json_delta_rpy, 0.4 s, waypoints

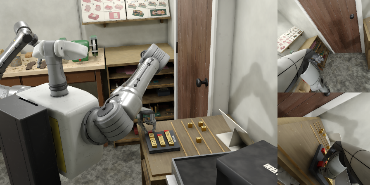R 494 -57 54, -27 -47 -84, 72 -68 15, 7, tips 16 35 134, 17 67 135, 7 49 68, -11 47 60. L 381 557 338, 0 0 -100, -100 0 0, 104, tips 9 10 133, 25 -112 135, 6 -113 135, -11 -113 131. Camera -527 -881 823, 70 60 -39, 64 -77 -5

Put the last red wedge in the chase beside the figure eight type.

{"right": {"position": {"x": 0.9, "y": 0.5, "z": -4.2}, "rotation": {"roll": 4.0, "pitch": 4.2, "yaw": 0.1}, "grip": 0.00, "thumb": {"thumb_x": 2.0, "thumb_y": 21.0, "thumb_z": -7.0}, "index": {"index_x": 4.0, "index_y": -20.6, "index_z": -7.2}, "middle": {"middle_x": -0.1, "middle_y": 0.1, "middle_z": 0.0}, "ring": {"ring_x": 0.0, "ring_y": -0.7, "ring_z": 0.3}}, "left": {"position": {"x": -0.1, "y": 0.0, "z": 0.0}}}
